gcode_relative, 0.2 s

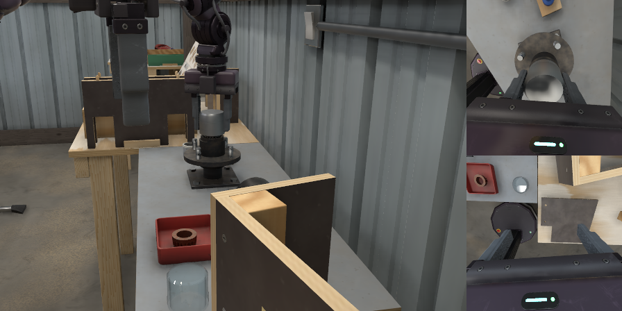R 390 -323 300, 0 0 -100, 14 -99 0, 110. L 538 226 130, 0 0 -100, 93 -36 0, 56. Base. Camera 414 -759 382, 16 94 -31, 99 -17 1

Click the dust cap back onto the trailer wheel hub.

T2 G91 G1 X0.2 Y-0.1 Z-2.9 A0.0 B0.0 C0.0 S43.8
